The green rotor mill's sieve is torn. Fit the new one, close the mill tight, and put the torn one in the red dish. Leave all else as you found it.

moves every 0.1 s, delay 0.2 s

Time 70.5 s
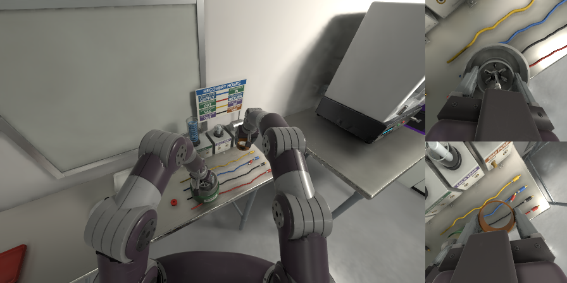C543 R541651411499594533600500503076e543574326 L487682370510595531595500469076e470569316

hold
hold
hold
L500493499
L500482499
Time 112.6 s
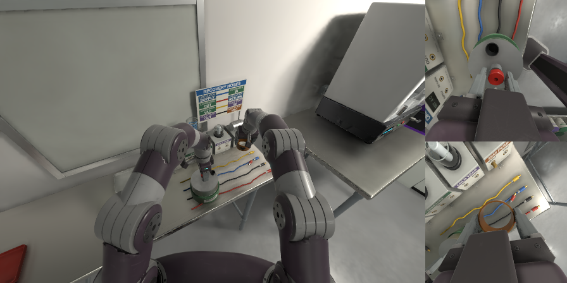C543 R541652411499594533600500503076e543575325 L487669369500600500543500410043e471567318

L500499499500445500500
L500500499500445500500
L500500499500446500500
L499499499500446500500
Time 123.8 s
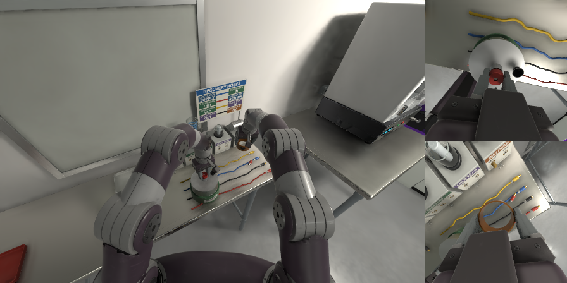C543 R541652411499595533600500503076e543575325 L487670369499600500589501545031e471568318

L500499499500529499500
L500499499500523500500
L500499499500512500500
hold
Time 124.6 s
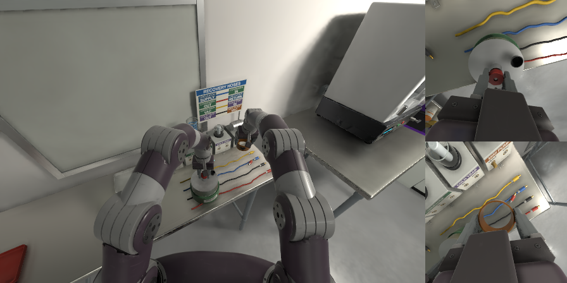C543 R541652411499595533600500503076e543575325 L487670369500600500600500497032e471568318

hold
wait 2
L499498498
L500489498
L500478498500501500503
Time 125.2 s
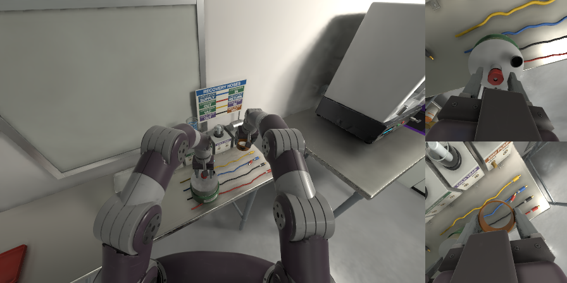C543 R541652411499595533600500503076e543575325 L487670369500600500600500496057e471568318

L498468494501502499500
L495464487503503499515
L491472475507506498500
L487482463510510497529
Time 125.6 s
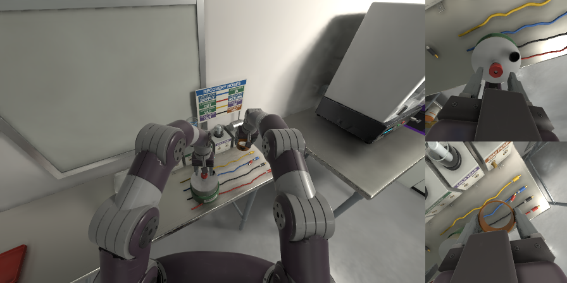C543 R541652410499595533600500503076e543575325 L487661368500600501600500495057e469562313

L484488456512512498500
L483491455513512498506
L487493462511510499500
L490495472507507500500
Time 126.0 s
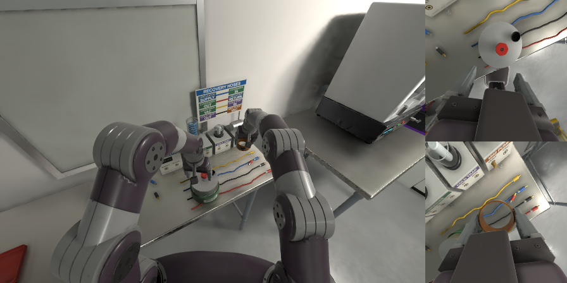C543 R541652411499595533600500503076e543575325 L482652354505599516598498481086e463549295

L494497483504504500500e494493484
Re500500501 L497498491502502500500e498494494
hold
hold
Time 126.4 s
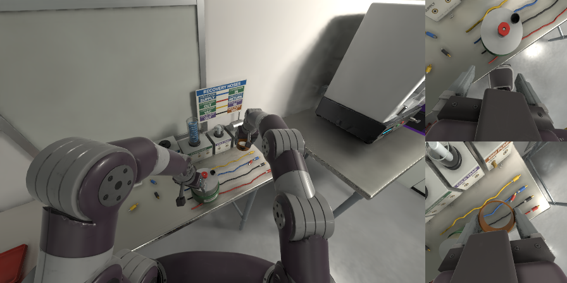C543 R541652411499595533600500503076e544576326 L478650342509596528595500470092e458545281

L499499498500500500500
hold
hold
hold
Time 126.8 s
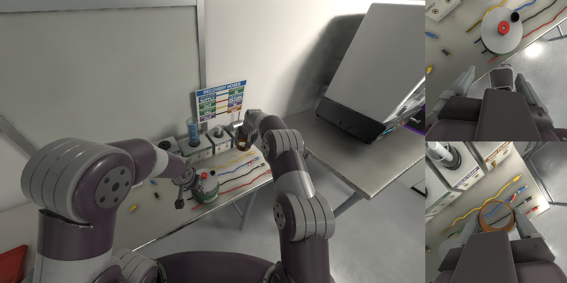C543 R541653411499595533600500503076e543576326 L477651341509596528595500469092e458544280

B499503502
B497509507
B495516512
B493523516
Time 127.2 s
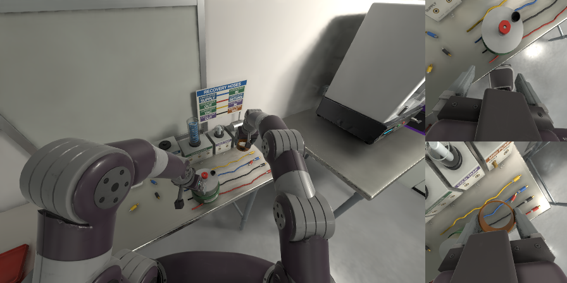C543 R541653411498595533600500503076e543576326 L477651341509596528595500469092e458544280

B491529520
B489534525
B487539529
B486545533
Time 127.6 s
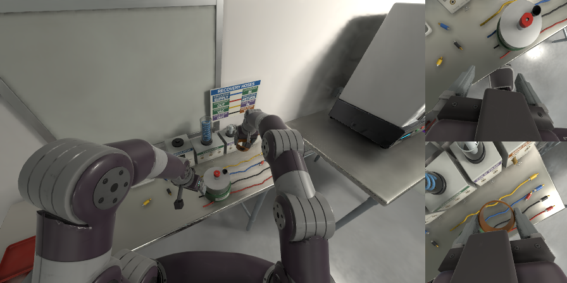C543 R540652411499595533600500503076e545576326 L477651341509596528595500469092e460544281

B484550536
B482555539
B480558542
B479560545
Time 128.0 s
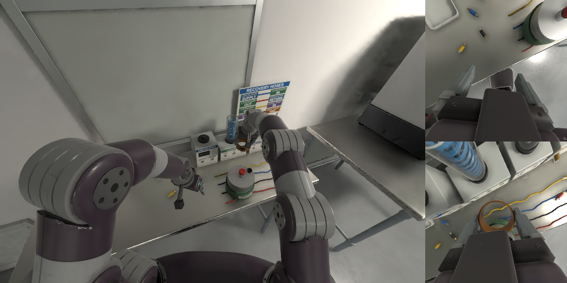C543 R540653410498595533600500503076e547576325 L477651341509596528595500469092e461544281

L500499498 B478563547
B478566548
B477567549
B477568550
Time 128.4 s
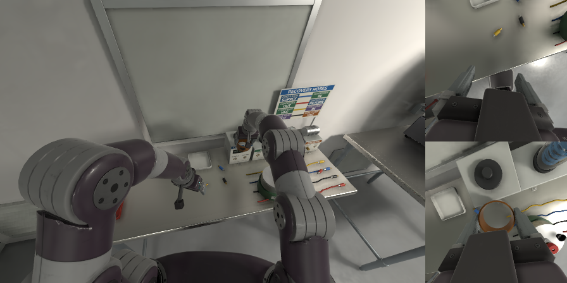C543 R541652411499595533600500503076e548576326 L477651341509596528595500469092e462544282

B477568549
B477568549
B477567549
B477565548
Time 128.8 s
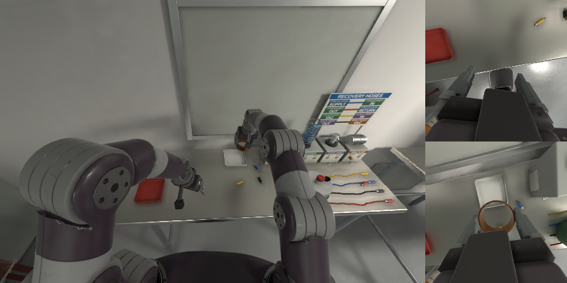C543 R541652410499595533600500503076e549576325 L478651341509596528595500469092e463544281

B478562546
B480559543
B481557541
B483553538
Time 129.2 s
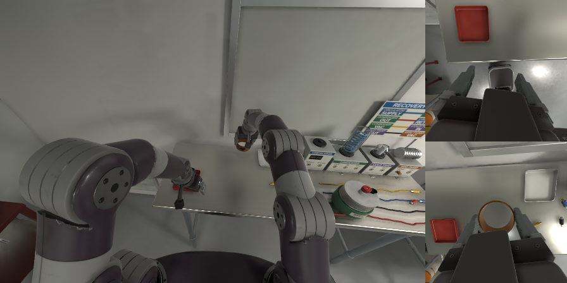C543 R541652411499595533600500503076e549576326 L478651341509596528595500469092e463544282

B484548535
B486543532
B488537527
B490532523
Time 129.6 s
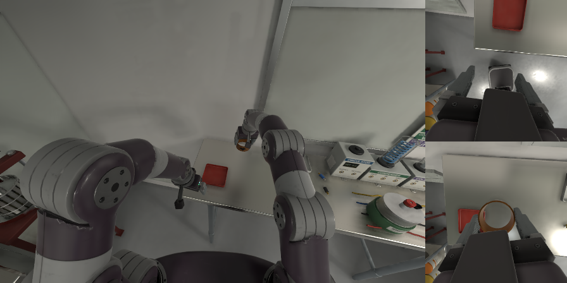C543 R541652411499595533600500503076e548576326 L478651341509596528595500469092e462544281

B492526519
B494519514
B496513509
B498507505
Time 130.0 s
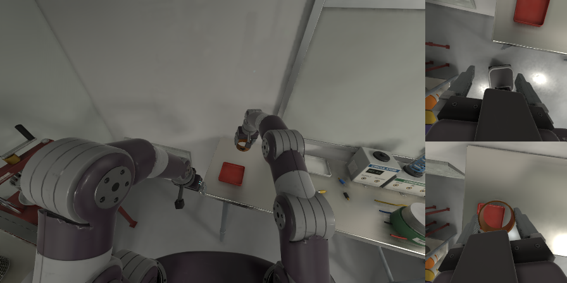C543 R541652411499594533600500503076e546576326 L478651341509596528595500469092e461544281

hold
hold
hold
hold
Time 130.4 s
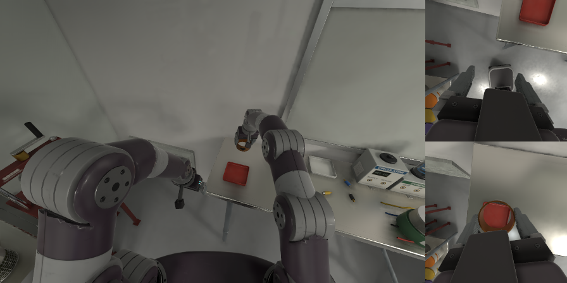C543 R541652411499595533600500503076e544576326 L478651341509596528595500469092e459544281

hold
R496507493500499500500 Le499504497
R494518487
R491529481500498500500
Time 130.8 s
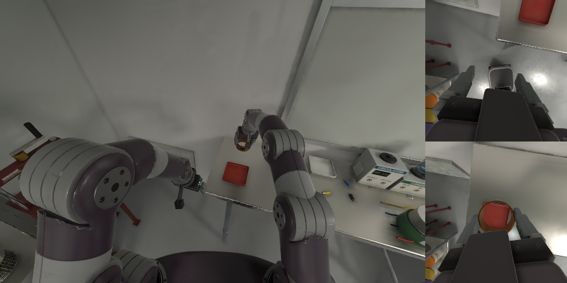C543 R541653411499594533600500503076e544576326 L477651341509596528595500469092e458544280

R488536477500497500500
R488544478500497500500
R492543484500498500500
R496537490
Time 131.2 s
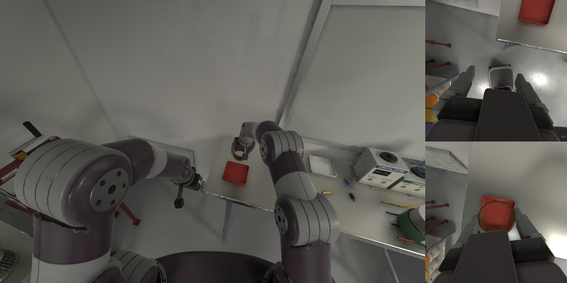C543 R536666403498594533600500507076e542575324 L477649341509596528595500469092e458544280

R498528496500499500500
R500517498
R500509499
hold
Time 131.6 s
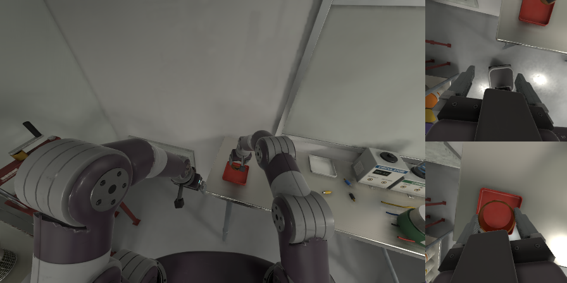C543 R535681400497595532600500509076e540582326 L477650341509596528595500469092e458544279

hold
hold
hold
R500499499
hold
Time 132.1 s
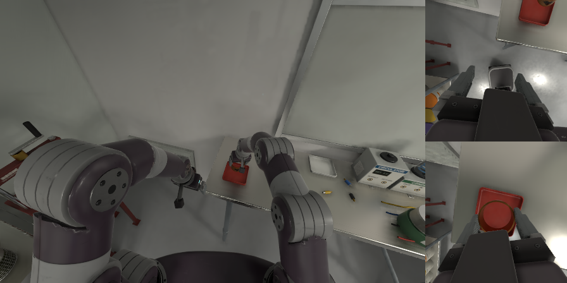C543 R535683400497595532600500509076e540584327 L477650341509596528595500469092e458544280

hold
R499508498
R498517497
R498522497
R499523497
R499520498
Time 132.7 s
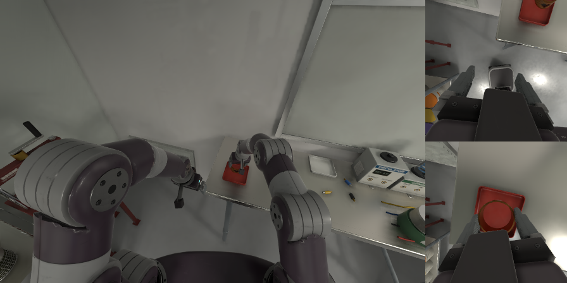C543 R534687399497595532600500509076e540586328 L477649341509596528595500469092e458544280

R500515498
R500510498
R500506499
R500503499
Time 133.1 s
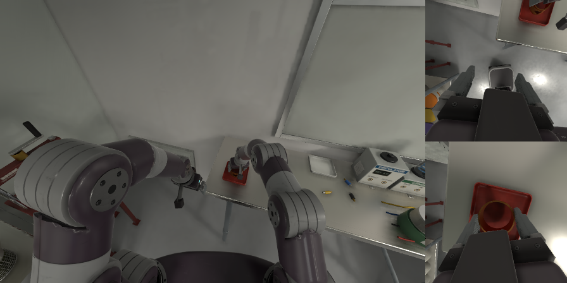C543 R534696399497595532600500509076e540593330 L477650341509596528595500469092e458544279

R500500499
hold
hold
R500499499500500500516
